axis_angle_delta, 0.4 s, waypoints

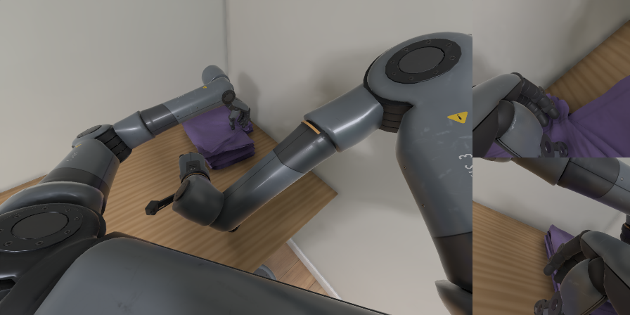R 345 224 93, 23 25 -94, 85 41 32, 34, tips 17 21 124, 26 72 125, 6 72 125, -15 73 121. L 633 136 72, -9 9 -99, -73 67 13, 32, tips 17 -22 124, 26 -71 125, 6 -70 124, -15 -71 121. Base. Head 14 52. Camera 122 18 519, 60 15 -79, 24 -97 0

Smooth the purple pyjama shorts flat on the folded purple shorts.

right position: 0.1 0.0 0.0; gripper: 3.4; thumb: 0.0 0.0 0.0; index: 0.0 0.0 0.0; middle: 0.0 0.0 0.0; ring: 0.0 0.0 0.0
left position: 0.7 -0.5 -0.3; rotation: 0.57 0.80 -0.18 0.2; gripper: 3.4; thumb: 0.0 -0.1 0.0; index: 0.0 -0.2 0.0; middle: 0.0 -0.3 0.1; ring: 0.0 0.0 0.0
base: 0.0 0.0 0.0
head: 0.1 0.0
